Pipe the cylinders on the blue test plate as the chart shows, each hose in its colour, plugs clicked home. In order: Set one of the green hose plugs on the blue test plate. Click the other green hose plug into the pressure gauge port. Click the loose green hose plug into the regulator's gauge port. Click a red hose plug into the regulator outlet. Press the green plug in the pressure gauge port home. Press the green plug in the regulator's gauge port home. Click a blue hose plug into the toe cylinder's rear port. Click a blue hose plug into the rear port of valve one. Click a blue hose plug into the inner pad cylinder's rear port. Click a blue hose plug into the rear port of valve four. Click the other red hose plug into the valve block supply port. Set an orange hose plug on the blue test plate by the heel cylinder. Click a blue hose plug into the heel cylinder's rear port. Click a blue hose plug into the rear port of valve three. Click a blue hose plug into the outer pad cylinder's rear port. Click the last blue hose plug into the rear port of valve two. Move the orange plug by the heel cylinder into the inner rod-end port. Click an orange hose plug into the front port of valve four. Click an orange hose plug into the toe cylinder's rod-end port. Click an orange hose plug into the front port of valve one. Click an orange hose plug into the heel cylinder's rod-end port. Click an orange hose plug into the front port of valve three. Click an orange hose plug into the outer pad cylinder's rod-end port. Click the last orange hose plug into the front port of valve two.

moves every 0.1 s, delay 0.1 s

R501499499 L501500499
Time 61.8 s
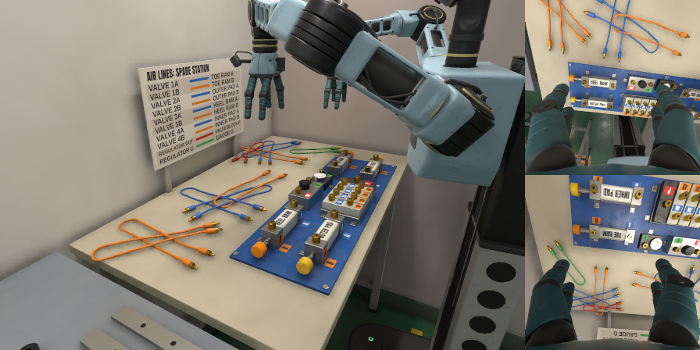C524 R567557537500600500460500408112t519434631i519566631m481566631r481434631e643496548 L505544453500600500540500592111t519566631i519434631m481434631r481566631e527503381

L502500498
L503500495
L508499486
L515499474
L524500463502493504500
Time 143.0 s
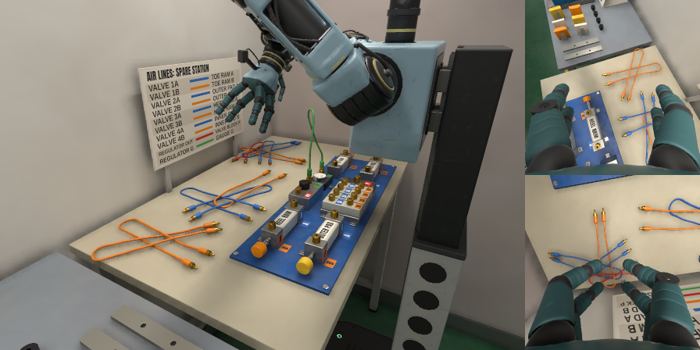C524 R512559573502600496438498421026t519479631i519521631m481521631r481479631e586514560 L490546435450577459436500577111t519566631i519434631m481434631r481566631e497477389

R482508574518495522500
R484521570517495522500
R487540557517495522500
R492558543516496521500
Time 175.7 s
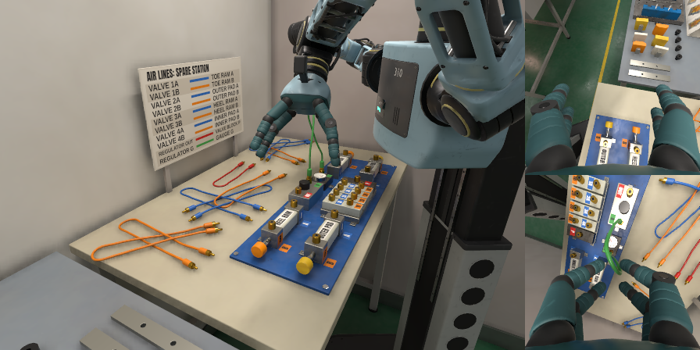C524 R542555506515598491404516521018t518483631i519517631m481517631r481483631e593521555 L517546377478577440406500535111t519566631i519434631m481434631r481566631e545477341

Rt500504500m500495500r500505500
Rt500504500i500495500m500495500r500505500
Rt500504500i500495500m500495500r500505500
Rt500504500m500495500r500505500
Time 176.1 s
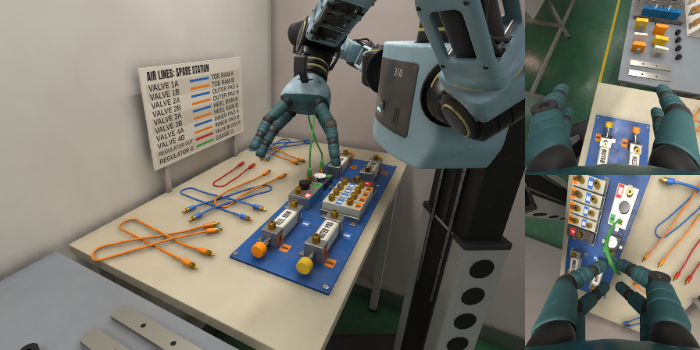C524 R542555506515598491404516521008t518488631i519512631m481511631r481489631e593521555 L517546377478577440406500535111t519566631i519434631m481434631r481566631e545477341

Rt500504500i500495500m500495500r500505500
Rt500505500i500495500m500495500r500505500
Rt500505500i500494500m500495500r500505500
Rt500506500i500493500m500494500r500506500
Rt500502499i500497499m500493499r500507499
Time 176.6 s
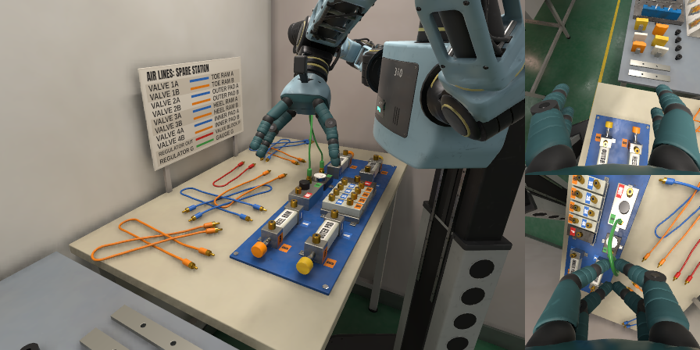C524 R542555506515599491404516521003t518490632i519510633m481507632r481493632e593521555 L517546377478577440406500535111t519566631i519434631m481434631r481566631e545477341

Rt500516492i500477488m500479488r500521488
Rt500529482i500460471m500462471r500538471
Rt500537473i500452455m500454454r500546454
Rr500545455
Rr500545456
Ri500453456
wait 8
R496501502499501499500
R488505507498502497500
R478510513497503494500
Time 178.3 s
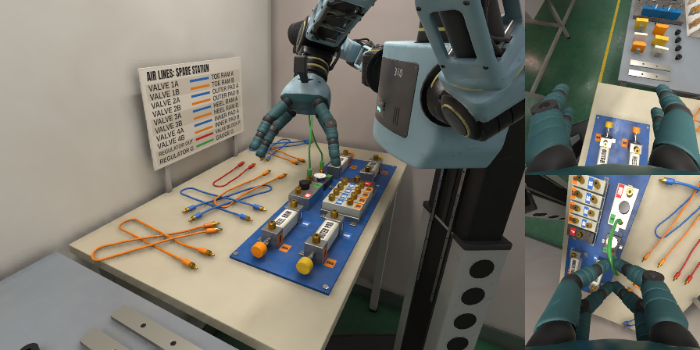C524 R542555507515598491404517521001t518491632i519508632m481504632r481496632e593521555 L517546377478577440406500535111t519566631i519434631m481434631r481566631e545477341

R470516517497503492500
R465522520496504491500
R463528521496505490500
R464534522496505489500
